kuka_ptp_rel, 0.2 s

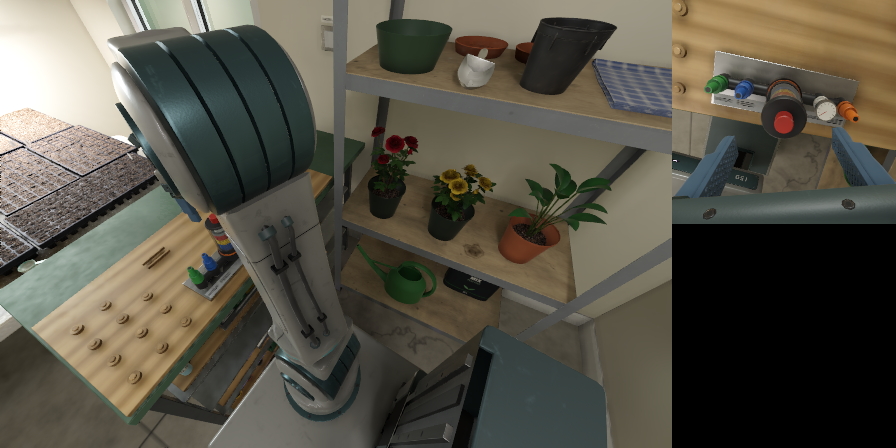R joints -2 3 -17 108 1 69 142, 446 -98 1065, 0 0 -100, 39 -92 0, 85. Torso joints 449. Base. Camera -33 85 1459, 37 -55 -75, -83 -56 0

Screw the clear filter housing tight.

PTP_REL {A1 -0.06, A2 -0.63, A3 0.11, A4 -2.42, A5 -0.22, A6 3.03, A7 0.27}
